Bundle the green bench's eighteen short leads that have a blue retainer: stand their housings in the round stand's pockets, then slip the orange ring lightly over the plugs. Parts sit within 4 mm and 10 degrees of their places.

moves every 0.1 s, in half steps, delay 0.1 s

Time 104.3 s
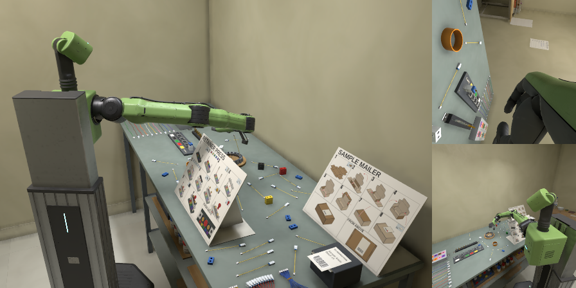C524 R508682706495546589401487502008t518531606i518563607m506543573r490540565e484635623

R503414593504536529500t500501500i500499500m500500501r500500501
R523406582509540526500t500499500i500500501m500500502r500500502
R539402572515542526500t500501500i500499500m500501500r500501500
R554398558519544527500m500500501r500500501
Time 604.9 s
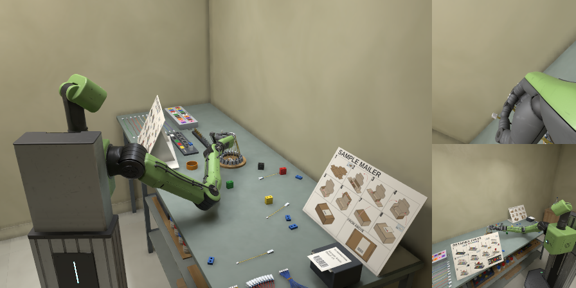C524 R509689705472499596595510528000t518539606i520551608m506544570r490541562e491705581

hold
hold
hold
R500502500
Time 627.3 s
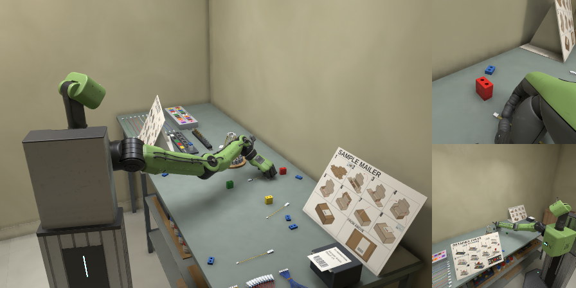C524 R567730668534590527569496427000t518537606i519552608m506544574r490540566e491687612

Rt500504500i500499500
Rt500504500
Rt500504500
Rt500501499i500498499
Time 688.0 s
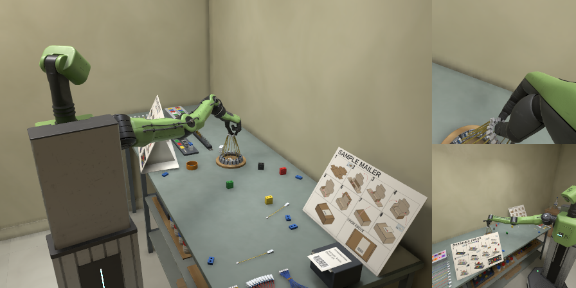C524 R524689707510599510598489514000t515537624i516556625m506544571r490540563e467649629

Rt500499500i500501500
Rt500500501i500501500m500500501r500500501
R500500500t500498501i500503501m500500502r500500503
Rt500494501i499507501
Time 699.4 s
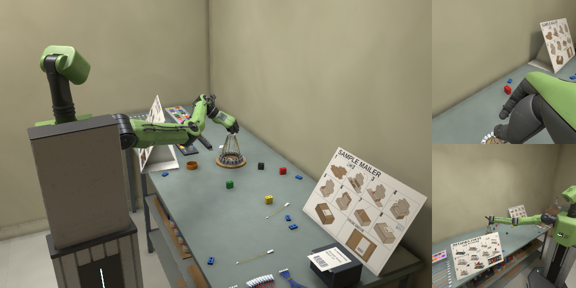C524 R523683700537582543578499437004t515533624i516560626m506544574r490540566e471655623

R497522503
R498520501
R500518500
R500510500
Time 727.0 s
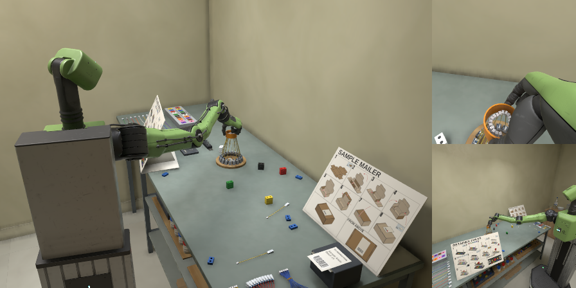C524 R520688704488590542598505519035t515513624i515582626m506544569r490541561e475653609

R500514500
R500514500
R500512500
R498512501
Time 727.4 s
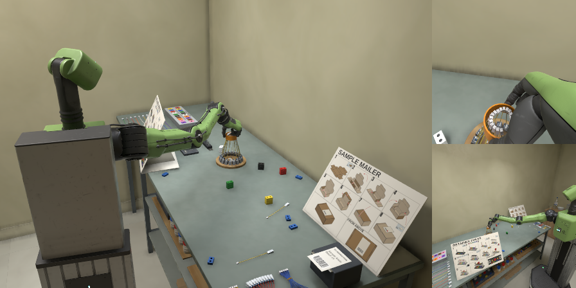C524 R520691704488590542598505519035t515513624i515582626m506544569r490541561e475653609

R498512501500498500500
R500510500
R500506500
R499504498
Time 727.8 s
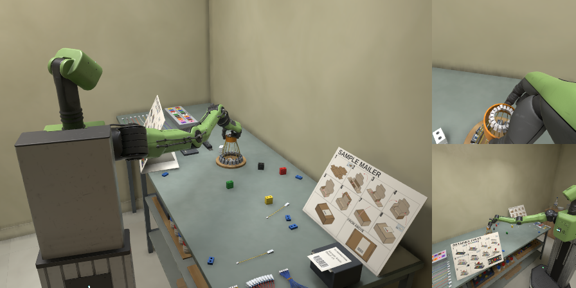C524 R520693704487590542598505520035t515513624i515582626m506544569r490541561e475654609

hold
R500500500
hold
hold
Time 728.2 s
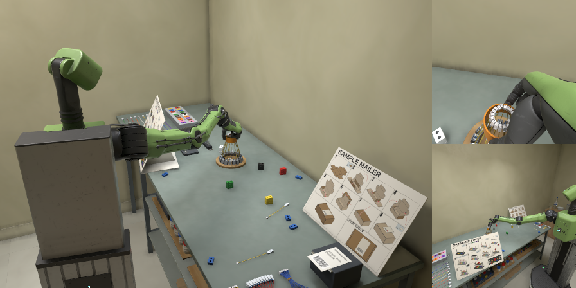C524 R520694704487590542598505520035t515513624i515582626m506544569r490541561e474654609

Rt500503500i500497500
Rt500501500i500499500
Rt500499500i500501500
Rt500498500i500502500
Rt500496500i500503500
Rt500495500i500504500
Rm500500503r500499502
Rt500497500m500500504r500499504
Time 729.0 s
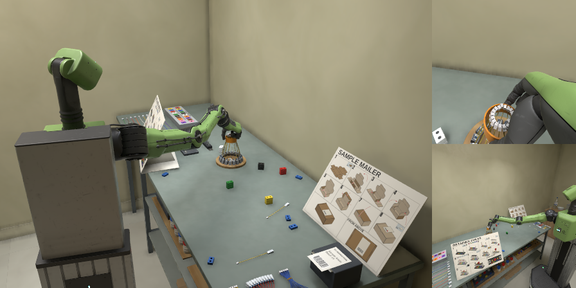C524 R520693704487590542598505520041t515509624i515585626m506544569r490541561e474654609

Rm500500504r500499504
Rm500500503r500500503
Rr500500502
hold
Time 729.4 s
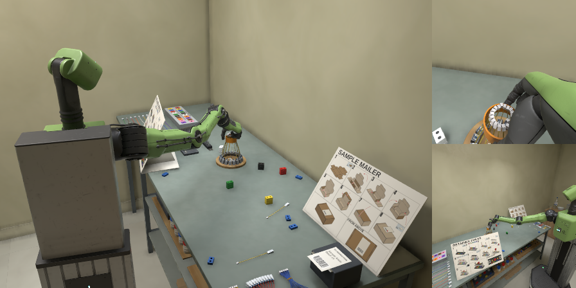C524 R520693704487590542598505520044t515506624i515587626m506544573r490540565e474654609

hold
R499488498
R500478500
R500472500
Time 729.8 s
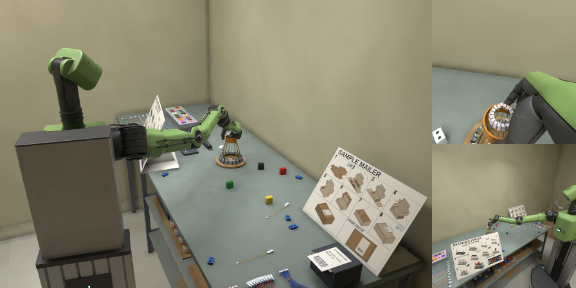C524 R520693704487590542598505520045t515506624i515587626m506544574r490540566e475654609

R500472500
R499470498499502503500
R501468497
R506468491497506507500
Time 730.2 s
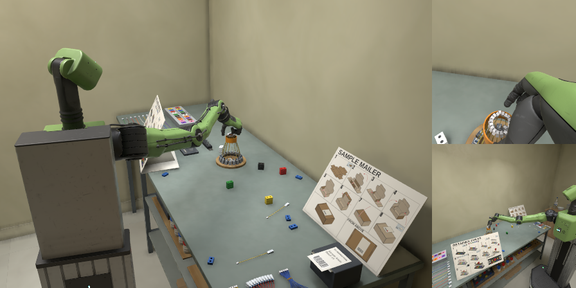C524 R520687704487590541598505519045t515506624i515587626m506544574r490540566e475652610

R516478480495514510500
R525508465490524518500
R529540453486530523500
R525546453486530523500
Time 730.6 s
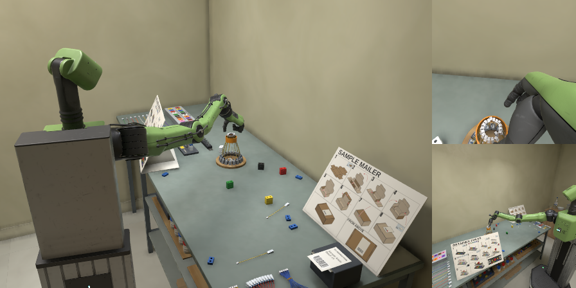C524 R523684700484590540599514509045t515506624i515587626m506544574r490540566e476647610

R517538460489524516500
R508520476494514509500
R503506491
hold
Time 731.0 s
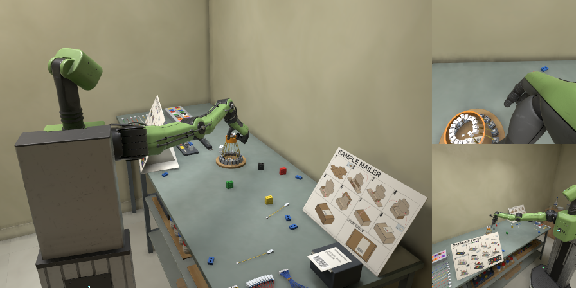C524 R527691692479591536596526491045t515506624i515587626m506544574r490540566e478644610

hold
Ri500501500
Rt500498500i501503500m500500504r500500501
Rt500493500i503509500m499503521r500498513
Rt500486500i505513500m498524543r499511539
Rt500484499i505512499m498548545r497547554
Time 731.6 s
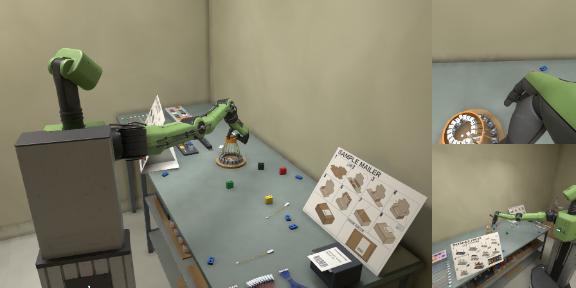C524 R527691691479591536596526491048t515504625i516590626m506543580r490539569e478644610

Ri504510498m499558530r498565542
Rr499550518
Rm500521501r500529500
Rr500511498
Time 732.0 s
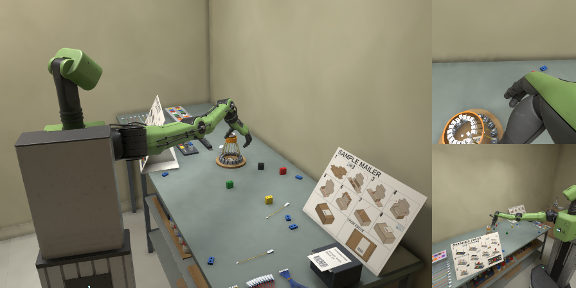C524 R527691692479591536596526491096t515489623i521605624m504599626r488595624e478644610

R503500501t500508501i500492501m500496499r500499499
R528504499505498492500t500516501i500484501m500489499r500489499
R557508496512498482500t500516501i500485501m500488500r500489500
R587508494519498474500t500513500i500488500m500487500r500489500
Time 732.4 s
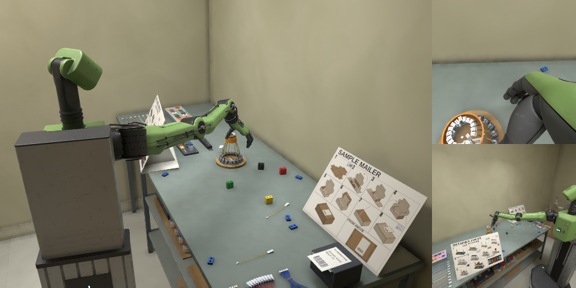C524 R529692692480591537597525492088t515495624i521597625m504600625r488599622e479644610

R605504489523494466500t500506500i500494500m500494500r500495500
R613494484524492460500m500495500r500495500
R615482478524490456500t500503500m500499500r500496500
R610470474525486453500t500501500m500496500
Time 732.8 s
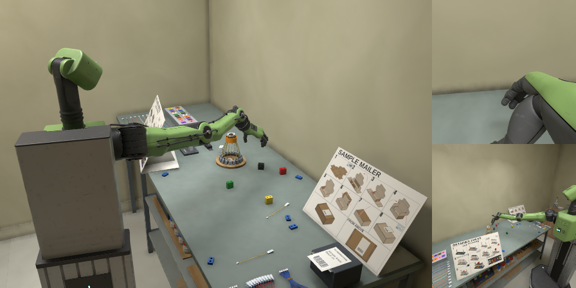C524 R548693690496587548600506496065t515507624i521586625m504589625r488590622e485648604

R600460474525484453500m500497500
R586452471523482454500
R572444468520480454500
R557436466519476452500
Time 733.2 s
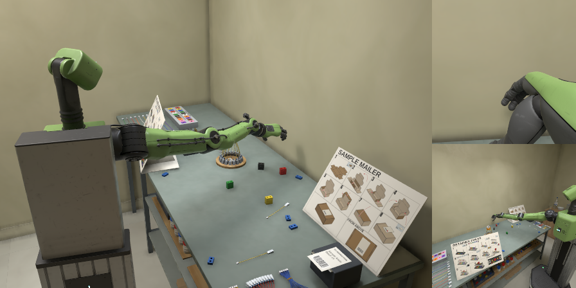C524 R573684685520573565595469506062t515509624i521586625m504586625r488586622e494651595

R545430466517474453500
R534428468515472457500
R523428469515472457500
R507430470512468456500
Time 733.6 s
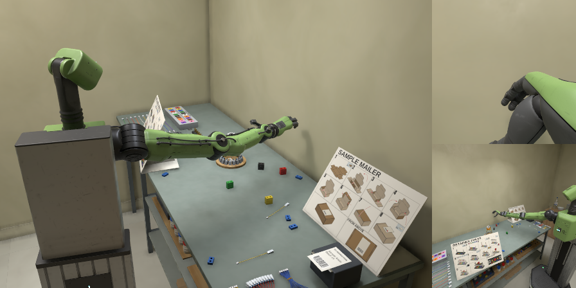C524 R584669679528556578577438517062t515509624i521586625m504586625r488586622e501652585

R494432468511468457500
R484434468509466459500e523482469
R472436468507464460500
R462442470504462462500
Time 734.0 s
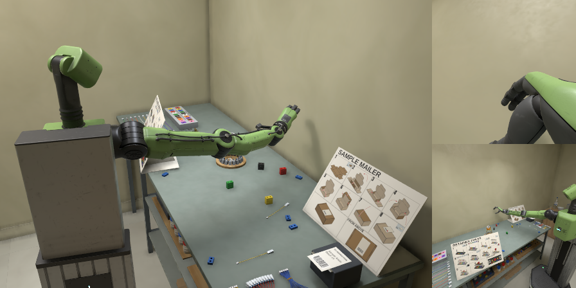C524 R584654672524541588548416526062t515509624i521586625m504586625r488586622e506647579

R457442466504460462500
R447450463502458463500
R442454461502458466500
R438460459498458468500
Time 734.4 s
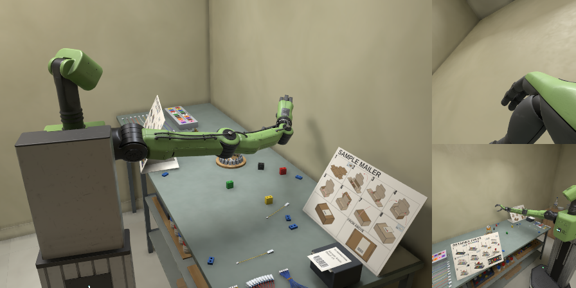C524 R574642665508534594514407533062t515509624i521586625m504586625r488586622e511643572

R434466457497456469500
R431470452495454470500
R430474450495454470500
R431478445493454471500
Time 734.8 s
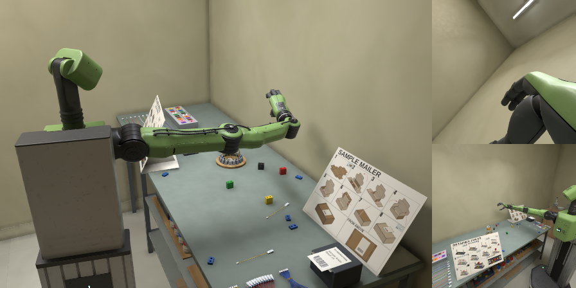C524 R560635656486537592481408534062t515509624i521586625m504586625r488586622e513636568

R431482442493452474500
R435486440490452478500
R440488441489454479500
R449490447489462483500
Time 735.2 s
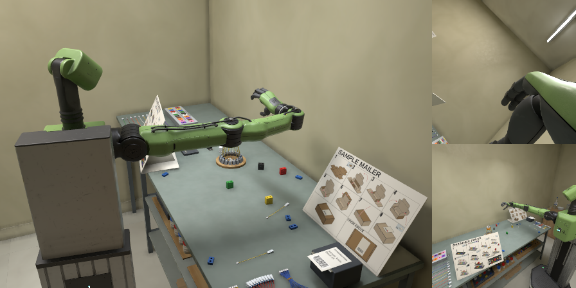C524 R547632645468545583455415528062t515509624i521586625m504586625r488586622e514629566

R463494457491470487500
R479498475496482493500
R492498491
hold
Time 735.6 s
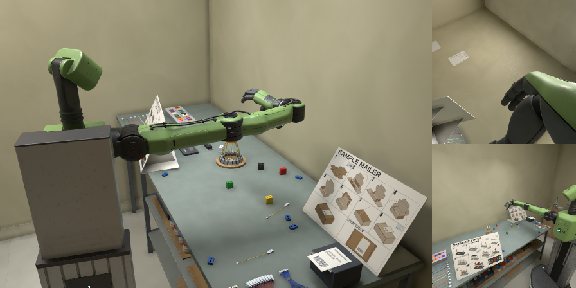C524 R538630634454555570439423520062t515509624i521586625m504586625r488586622e515625566

R498500501
hold
hold
B500500502
B500500509
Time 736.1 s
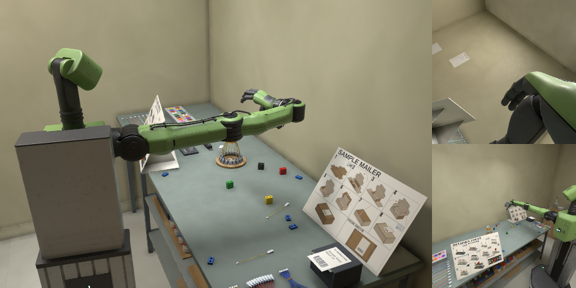C524 R537630634453555569439423520062t515509624i521586625m504586625r488586622e515625566

B500500520
R497500502 B500500531
B500500540
B500500548
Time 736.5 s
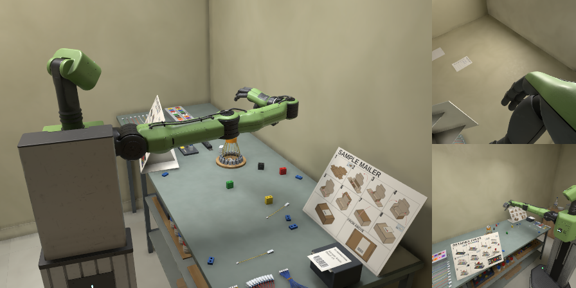C524 R531630641450555567438423516062t515509624i521586625m504586625r488586622e512625572

R496498502 B500500557
B500500564
B500500570
B501500574
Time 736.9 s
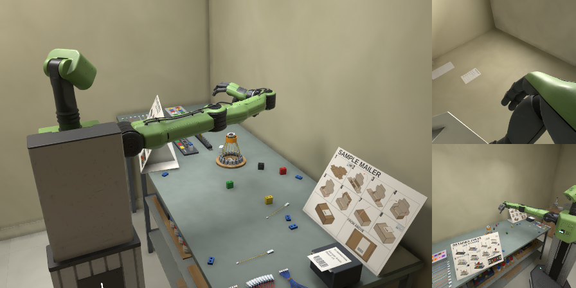C524 R504630664438555556436423504062t515509624i521586625m504586625r488586622e501625590

R498500501 B501500578
B501500581
B500500582
B500500582
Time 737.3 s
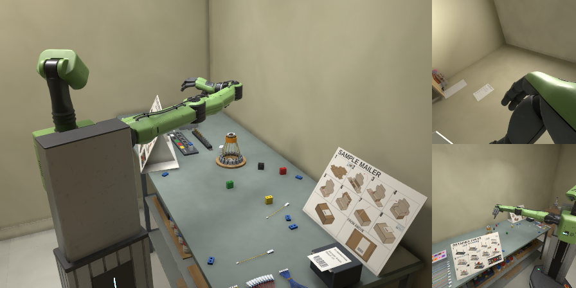C524 R465631686427555540437423489062t515509624i521586625m504586625r488586622e480625611

B500500580
B501500577
B501500572
B501500567
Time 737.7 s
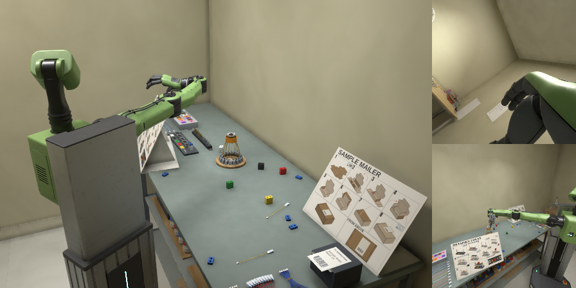C524 R423630697419555522441423475062t515509624i521586625m504586625r488586622e455625628

B500500560
R503498497500500500500 B500500553
B501500544
B501500535
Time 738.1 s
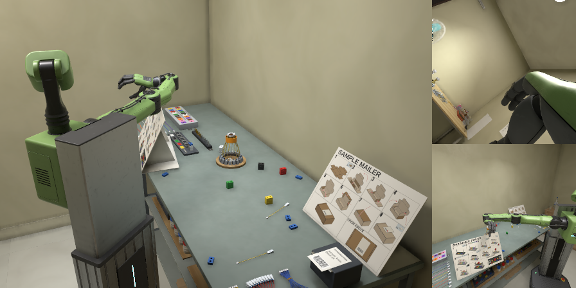C524 R391630698417555507446423465062t515509624i521586625m504586625r488586622e433625637

R502500501 B500500525
B500500515
R505498498 B501500504
B506500495
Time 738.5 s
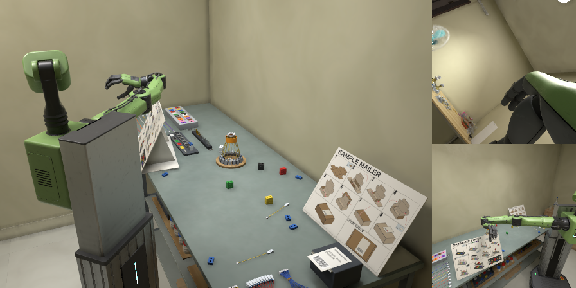C524 R379630698417555502448423462062t515509624i521586625m504586625r488586622e422625640

B514499486
B522499478
R497502503 B530499473
B538499467
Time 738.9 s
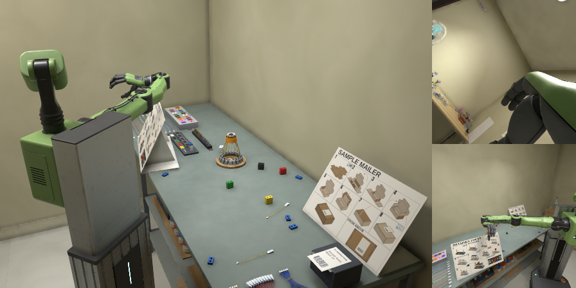C524 R384630700417555506447423464062t515509624i521586625m504586625r488586622e423625641

R499500502 B546498458
B552498450
B557497445
R500502500 B561497439
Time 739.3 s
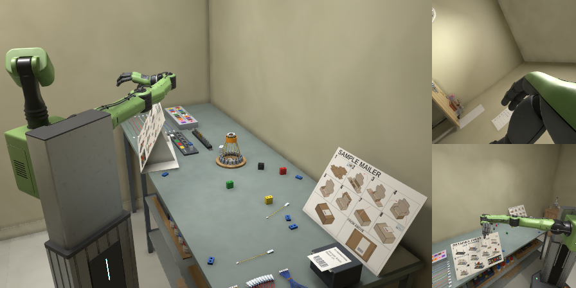C524 R390630709418555516443423471062t515509624i521586625m504586625r488586622e422625645

B565496434
R502500500 B569496431
B571495430
B571495429
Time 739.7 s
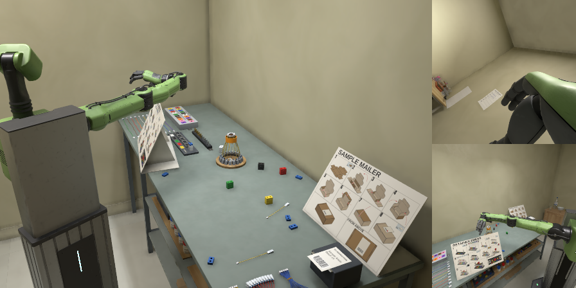C524 R406630720424555534438423484062t515509624i521586625m504586625r488586622e422625650

B571495429
R502500500500500500500 B570495431
B568495433
B564496437
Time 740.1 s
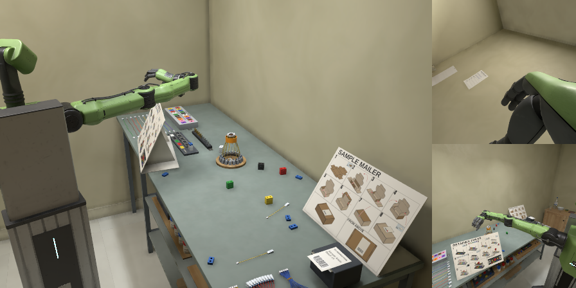C524 R423630728433555549436423498062t515509624i521586625m504586625r488586622e424625656

B560496442
B554497447
B549497453
B542498460
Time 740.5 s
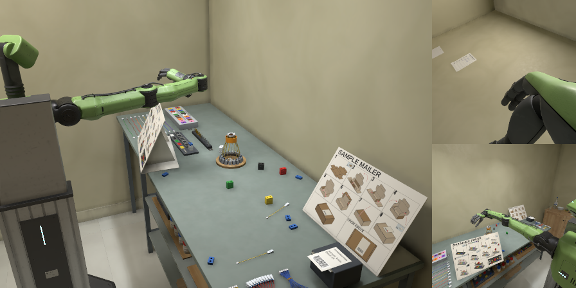C524 R438630732442555560436423509062t515509624i521586625m504586625r488586622e427625661

R500500500 B535498468
B527499477
R499498498 B519499485
R497498499 B510499493
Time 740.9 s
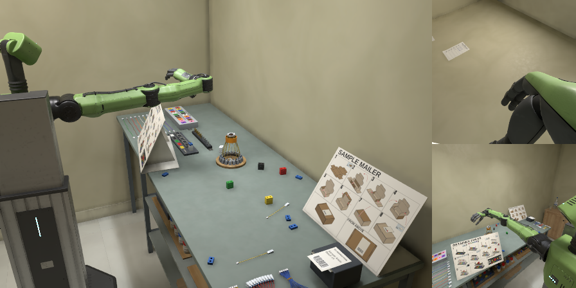C524 R447631733449555566438423516062t515509624i521586625m504586625r488586622e429625663

R497498499
hold
hold
hold
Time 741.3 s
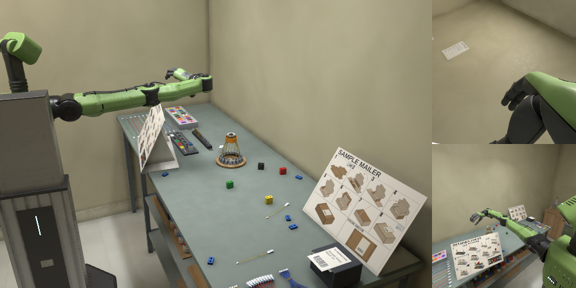C524 R446630734449555566438423516062t515509624i521586625m504586625r488586622e428625665

hold
hold
hold
hold
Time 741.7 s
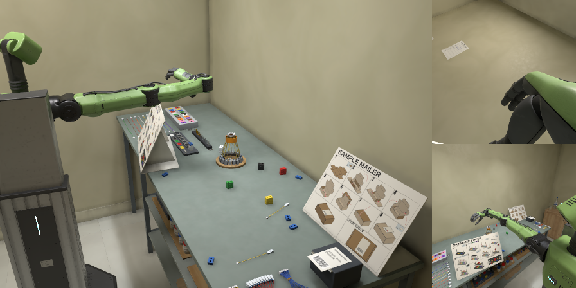C524 R447630734449555566438423516062t515509624i521586625m504586625r488586622e429625664

hold
hold
R490522494489494497500 B500500500
R479548487477486492500
R473570476466480489500
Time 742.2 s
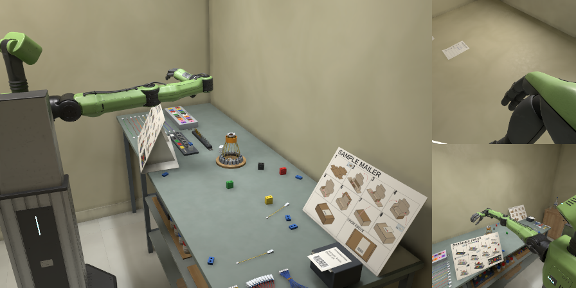C524 R446632733448557564437424517062t515509624i521586625m504586625r488586622e429625664

R469582469463476487500
R468580468472472483500
R471570473489470481500
R476550486514470481500
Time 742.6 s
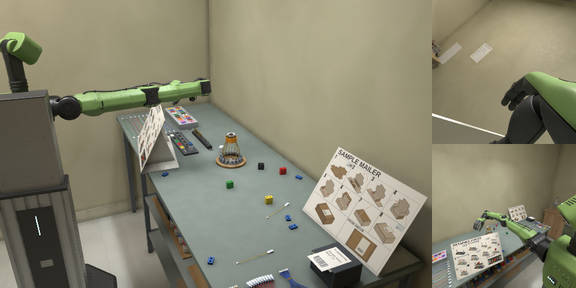C524 R440649727446574539427435521062t515509624i521586625m504586625r488586622e429626665

R480534502535472480500
R481528511545474482500
R479530516543478483500
R475534521528486489500
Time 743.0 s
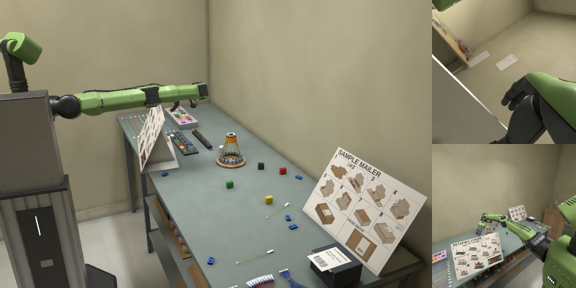C524 R436658726449574544416446493062t515509624i521586625m504585625r488586622e428627665

R473536525512494493500
R477532520503500498500
R483524514502502499500
R486518512
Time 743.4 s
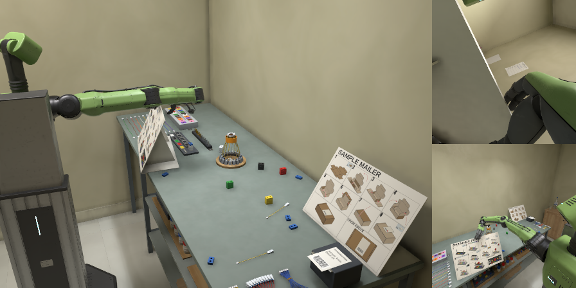C524 R431665731450571550414452481062t515509624i521586625m504585625r488586622e429628665

R488514511500502500500
R492510507
hold
hold
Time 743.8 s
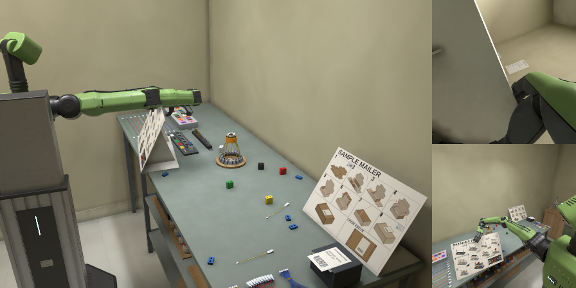C524 R428669733450570551414452482062t515509624i521586625m504585625r488586622e429629664

hold
Rt500505500i500495500m500495500r500495500
R500498500
Ri500495500m500495500r500495500
Rt500504500i500495500m500495500r500495500
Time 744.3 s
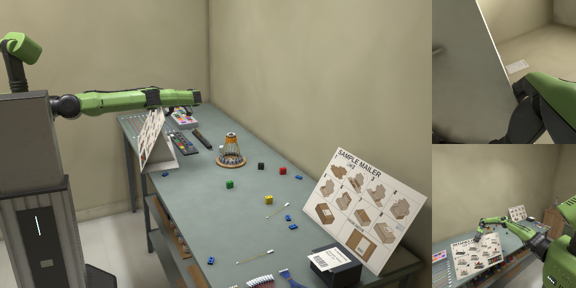C524 R428669733450570551414452482056t515512624i521582625m504582625r488583622e429629664

Rt500504500i500495500m500495500r500495500
Rt500504500i500495500m500495500r500495500
Rt500504500i500495500m500495500r500495500
Rt500504500i500495500m500495500r500495500
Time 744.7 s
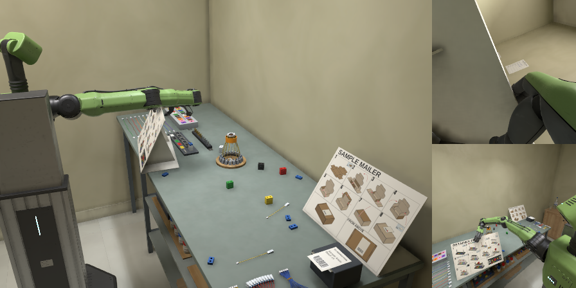C524 R428669733450570551414452482047t515516624i521577625m504577625r488578622e429629664

Rt500504500i500495500m500495500r500495500
Rt500504500i500495500m500495500r500495500
Rt500504500i500495500m500495500r500495500
Rt500504500i500495500m500495500r500495500
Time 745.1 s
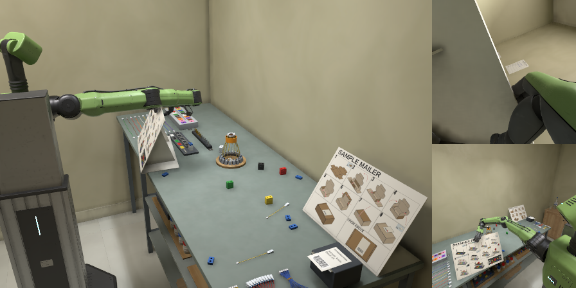C524 R428669733450570551414452482035t515520624i521571625m504570625r488571622e429629664

Rt500504500i500495500m500495500r500495500
Rt500504500i500495500m500495500r500495500
Rt500505500i500495500m500495500r500495500
Rt499505500i500495500m500495500r500495500
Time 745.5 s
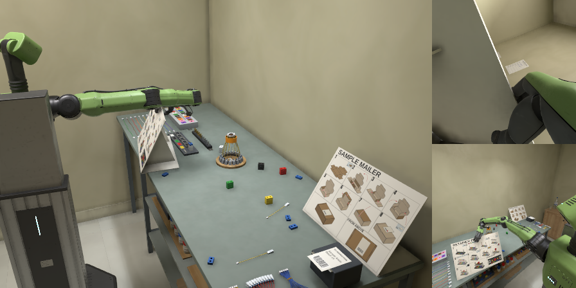C524 R428669733450570551414452482025t516525624i521565625m504565625r488565622e429629664

Rt499505500i500495500m500495500r500495500
Rt500505500i500495500m500495500r500495500
Rt500505500i500495500m500495500r500494500
Rt500505500i500494500m500495500r500494500
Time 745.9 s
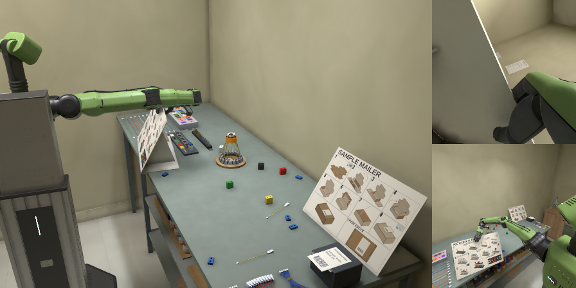C524 R428669733450570551414452482013t515531624i521559626m504559626r488559622e429629664

Rt500505500i500494500m500495500r500494500
Rt500505500i500494500m500494500r500495500
Rt500505500i500499500m500500499r500500499
Rt500505500i500501499
